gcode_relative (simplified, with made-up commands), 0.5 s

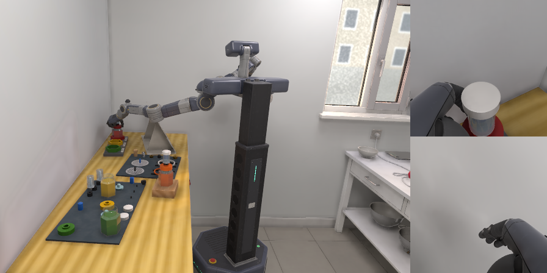R 416 -264 402, 0 0 -100, 100 0 0, 96, tips 15 -12 123, 21 106 124, 4 106 125, -13 107 122, -28 104 102. L 662 592 120, 47 -30 -83, -55 -83 -1, 53, tips 21 -11 125, 23 -80 126, 5 -80 124, -10 -43 55, -22 -42 50. Base. Camera -1477 1079 739, 83 -47 -30, -47 -88 6

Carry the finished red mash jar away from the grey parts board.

T2 G91 G1 X0.0 Y0.0 Z0.0 A0.0 B0.0 C0.0 S77.8
T2 M100 (thumb) -3.5 12.4 0.1
T2 M100 (index) 0.0 -16.6 0.0
T2 M100 (middle) 0.7 -17.9 1.2
T2 M100 (ring) 0.1 4.3 4.1
T2 M100 (little) 0.3 1.1 4.5
